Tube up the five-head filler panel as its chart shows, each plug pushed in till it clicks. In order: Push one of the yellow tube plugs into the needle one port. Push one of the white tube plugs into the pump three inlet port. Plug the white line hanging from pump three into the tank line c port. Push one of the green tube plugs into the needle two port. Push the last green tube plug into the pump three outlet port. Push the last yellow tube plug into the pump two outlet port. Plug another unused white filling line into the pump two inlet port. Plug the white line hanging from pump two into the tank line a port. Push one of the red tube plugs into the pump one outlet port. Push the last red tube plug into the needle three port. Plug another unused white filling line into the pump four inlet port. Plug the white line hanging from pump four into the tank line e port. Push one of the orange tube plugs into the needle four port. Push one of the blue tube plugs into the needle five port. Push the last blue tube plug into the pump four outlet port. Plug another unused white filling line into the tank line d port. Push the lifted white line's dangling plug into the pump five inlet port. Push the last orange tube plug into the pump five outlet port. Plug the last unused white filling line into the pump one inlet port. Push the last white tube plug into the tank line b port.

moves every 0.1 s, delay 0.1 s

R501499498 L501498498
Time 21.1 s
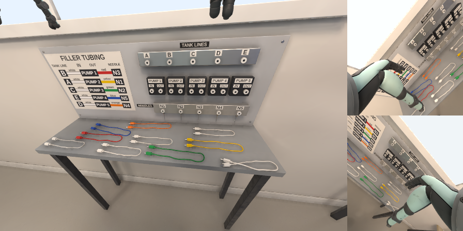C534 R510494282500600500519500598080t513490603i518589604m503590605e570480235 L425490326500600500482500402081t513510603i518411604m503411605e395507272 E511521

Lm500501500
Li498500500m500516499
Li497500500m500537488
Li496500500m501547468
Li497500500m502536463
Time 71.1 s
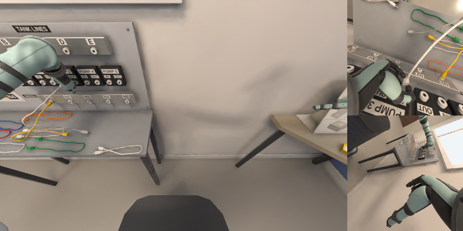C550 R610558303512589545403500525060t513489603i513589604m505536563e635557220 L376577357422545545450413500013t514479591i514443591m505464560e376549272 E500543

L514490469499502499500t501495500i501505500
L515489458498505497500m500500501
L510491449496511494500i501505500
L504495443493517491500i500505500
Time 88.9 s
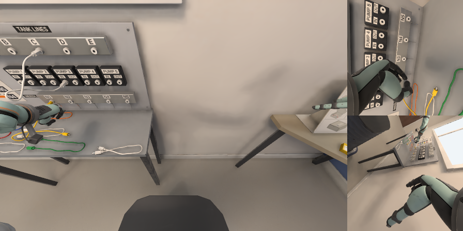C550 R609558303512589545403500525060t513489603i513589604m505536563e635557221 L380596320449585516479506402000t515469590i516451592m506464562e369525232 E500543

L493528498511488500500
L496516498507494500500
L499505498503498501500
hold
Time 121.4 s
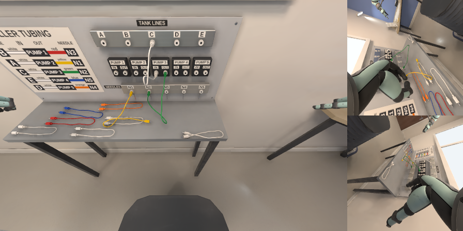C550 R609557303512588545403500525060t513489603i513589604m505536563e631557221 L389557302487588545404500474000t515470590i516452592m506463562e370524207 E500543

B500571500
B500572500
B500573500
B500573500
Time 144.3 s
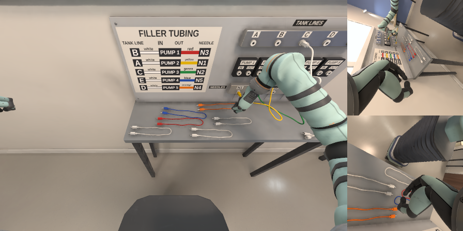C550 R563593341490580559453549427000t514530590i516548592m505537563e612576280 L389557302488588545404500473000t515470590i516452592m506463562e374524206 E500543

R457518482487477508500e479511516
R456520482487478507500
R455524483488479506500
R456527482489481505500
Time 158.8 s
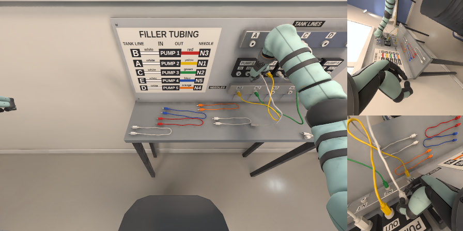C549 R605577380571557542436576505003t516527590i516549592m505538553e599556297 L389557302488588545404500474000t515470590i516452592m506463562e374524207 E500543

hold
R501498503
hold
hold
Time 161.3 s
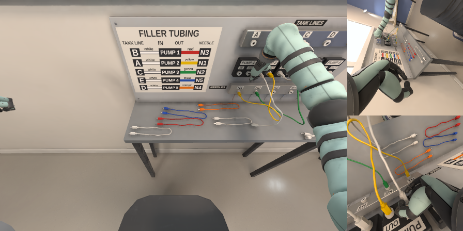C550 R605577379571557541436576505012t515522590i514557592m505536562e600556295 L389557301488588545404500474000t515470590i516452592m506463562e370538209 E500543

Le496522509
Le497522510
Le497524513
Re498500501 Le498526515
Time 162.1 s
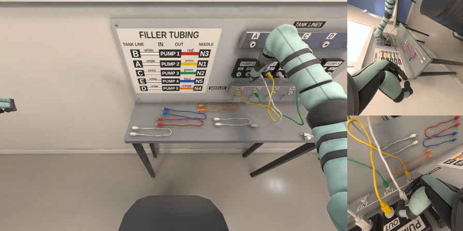C550 R605577379571557541436576505012t515522590i514557592m505536562e600557296 L389557301488588545404500474000t515470590i516452592m506463562e369559220 E500543

hold
hold
hold
hold
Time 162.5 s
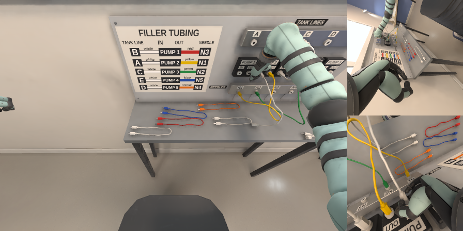C550 R605577379571557541436576505012t515522590i514557592m505536562e600556295 L389557301488588545404500473000t515470590i516452592m506463562e369559220 E500543

hold
L499497498500499501500
L496495497500498502500
L493493495500498503500
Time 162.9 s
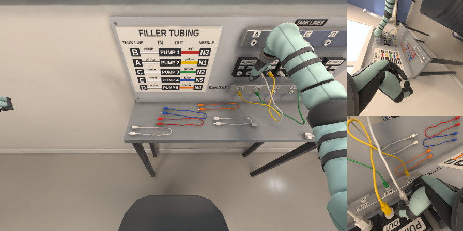C550 R605577379571557541436576505012t515522590i514557592m505536562e600556295 L388556301486588545404499472000t515470590i516452592m506463562e369559219 E500543

L491491493500497504500e499489494
L490489493500496505500e499483491
L490486493499496507500e498480492
L490484492499495508500e498477492
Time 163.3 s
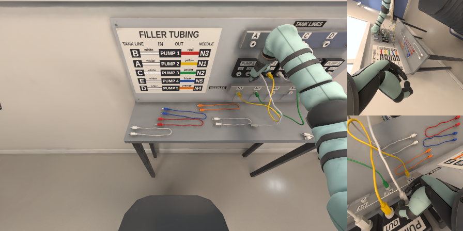C550 R605577379571557541436576505012t515522590i514557592m505536562e600557296 L383552299477587543406491467000t515470590i516452592m506463562e368553216 E500543

L491482494499495509500e500476493
L493479496499497511500e500472495
L496479497499498511500e501470497
L501478500499499512500e501471502
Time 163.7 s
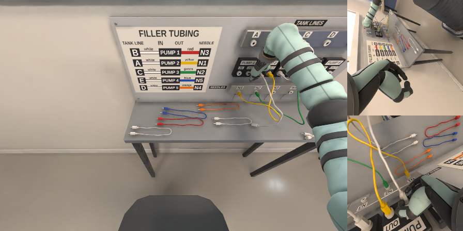C550 R605577379571557541436576505012t515522590i514557592m505536562e600557295 L379544297462583540410477462000t515470590i516452592m506463562e369541213 E500543

L505478503499500512500e502470506
L509481507498502512500e503469509
L515484511498504511500e503471514
L519487514498505510500e503475518
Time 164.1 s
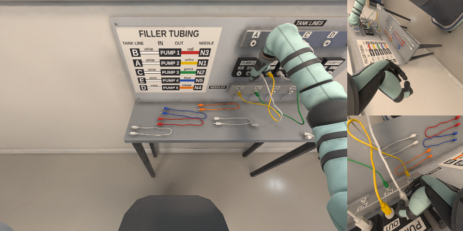C550 R605577379571557541436576505012t515522590i514557592m505536562e600557296 L382536300448576539415460466000t515470590i516452592m506463562e370529217 E500543

L523491516498507509500e503479522
L526497517497509506500e502485526
L528502518497509504500e501490528
L528507517497510502500e501496528
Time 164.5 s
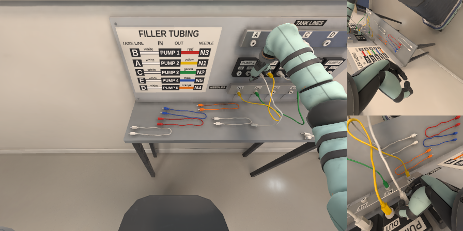C550 R605577379571557541436576505012t515522590i514557592m505536562e600557295 L393534308446572542416450478000t515470590i516452592m506463562e370521228 E500543

L528512515497511499500
L526515512498510496500
L523515510498509494500e497514524
L519517506498508492500e495523522
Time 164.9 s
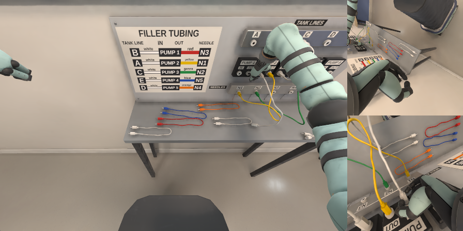C550 R605577379571557541436576505012t515522590i514557592m505536562e600557295 L405541315456576547412453493000t515470590i516452592m506463562e370524239 E500543

L514518503498506490500e494527516
L508516500498504489500e494529511
L503515497499502489500e493532504
L497514495499500488500e493531497
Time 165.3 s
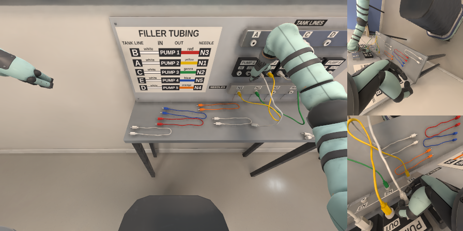C550 R605577379571557541436576505012t515522590i514557592m505536562e600557295 L409549316472583547405468500000t515470590i516452592m506463562e367537243 E500543

L492512492499498488500e494528492
L489510490500496489500e495526488
L486508489500494490500e496524484
L483507488500493492500e496518481
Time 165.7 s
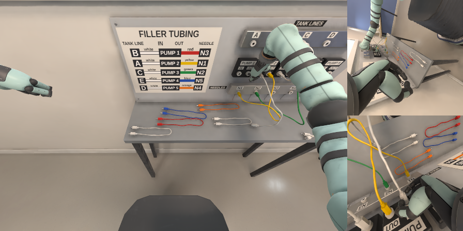C550 R605577379571557541436576505012t515522590i514557592m505536562e600557295 L405555313484587546401485495000t515470590i516452592m506463562e365550238 E500543

L481506487500493493500e497515478
L481504487500493494500e498513478
L481501487501493495500e499510479
L483500487501493496500e500507481
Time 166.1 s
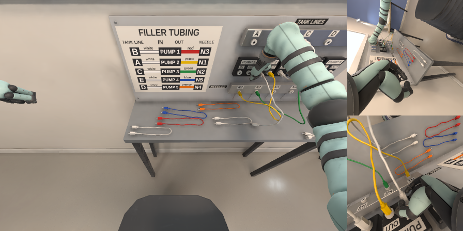C550 R605576379571557542436576505012t515522590i514557592m505536562e600556295 L396556307488588546401495484000t515470590i516452592m506463562e364556227 E500543

L485500487500493497500e500506482
L487499488500494498500e501500486
L489500491500496499500e501502490
L492498493500497499500e500499491
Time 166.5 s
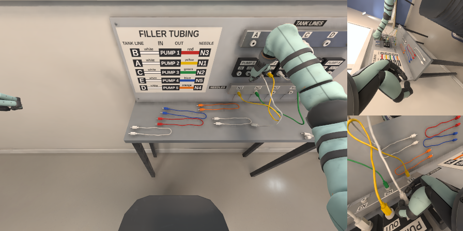C549 R605578380571557541436576505012t515522590i514557592m505536562e600557296 L390559303488588545403499475000t515470590i516452592m506463562e364560221 E500543

L496500495
L499498498500499500500
hold
hold
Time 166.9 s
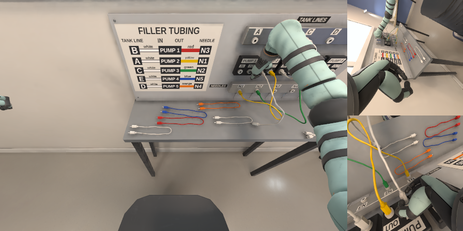C550 R605575378571557541436576505012t515522590i514557592m505536562e600556295 L389556301488588545404500473000t515470590i516452592m506463562e364557218 E500543

hold
hold
hold
L501499500
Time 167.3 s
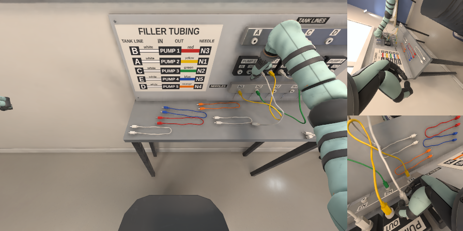C550 R605575378571557541436576505012t515522590i514557592m505536562e600556295 L389556301488588545404500473000t515470590i516452592m506463562e364557219 E500543

L502499500
hold
hold
R500498497
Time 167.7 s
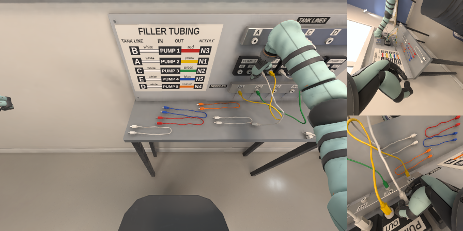C550 R605575378571557541436576505012t515522590i514557592m505536562e600556295 L389556301488588545404500473000t515470590i516452592m506463562e364557219 E500543

R496495490
R492492482t500502500i500497500
R489489471500501502500t500505500i501495500
R487487462500501504500
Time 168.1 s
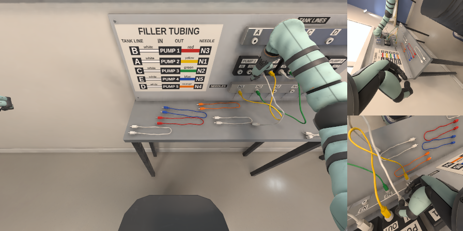C550 R602573371571558541435576505009t515524590i515555592m505536562e606557291 L389556301488588545404500473000t515470590i516452592m506463562e364557218 E500543

R493487453501502509500i501495500
R501488447501503515500i500495500
R508488445501504520500t500501500
R511487446501505523500t500502500i500498500
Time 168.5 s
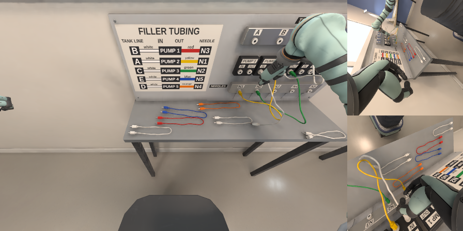C550 R600568349560569541422562510003t515527590i515549592m505536562e622554274 L389556301488588545404500473000t515470590i516452592m506463562e364557219 E500543

R512486446502505524500t500502500e531491440
R512486446503505525500t500500499i500498499e526493435
R511485447503505524500t500502499i500496498m500500499e519500437
R510485447503504523500t500499500i500499500m500501500e511518449
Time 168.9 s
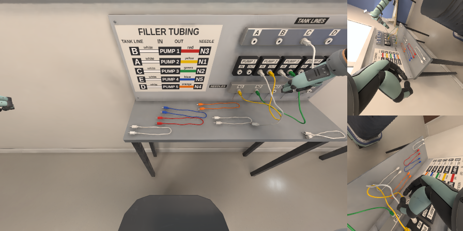C550 R604563327535584542406530519000t515529590i516547591m505536562e633552247 L389556301488588545404500474000t515470590i516452592m506463562e364557219 E500543

R511485448503503520500t500502499i500498499m500500499
R512486451502504517500t500501501i500502501m500500501
R511488458501503513500
R509490466501502509500
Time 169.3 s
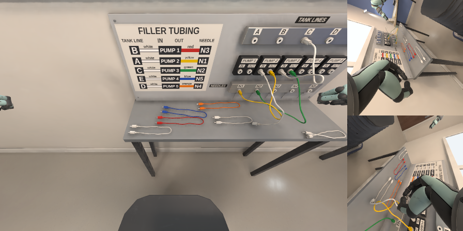C550 R608557306515588545403504524000t515530590i516547591m505536562e634565231 L389556301488588545404500474000t515470590i516452592m506463562e364557219 E500543

R504494480
R501497492
hold
hold
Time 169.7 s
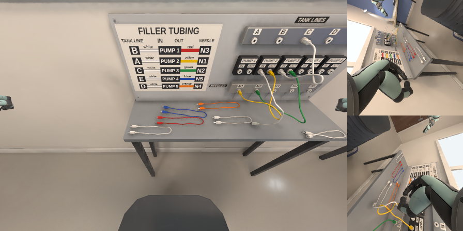C550 R609556301512588546403500525000t515530591i516548592m505536562e634566227 L389556301488588545404500473000t515470590i516452592m506463562e364557219 E500543

hold
R500499499500500501500
B500498500
B500493500
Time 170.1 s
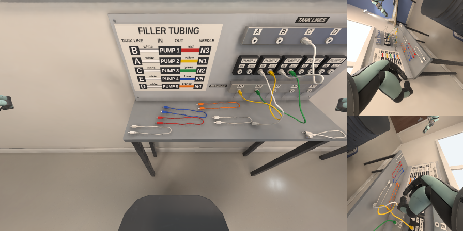C550 R609556301511588545403500525000t515530591i516548592m505536562e634566227 L389556301488588545404500473000t515470590i516452592m506463562e364557219 E500543

B500486500
B500478500
B501470501
B501463501
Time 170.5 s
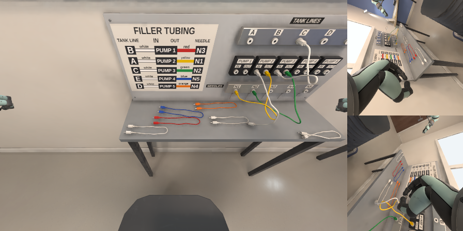C550 R610556301512588545403500525000t515530591i516548592m505536562e635567227 L390556301488588545404500473000t515470590i516452592m506463562e366557220 E500543

B500457500
R502499499 B500451500
B501446501
B501441501
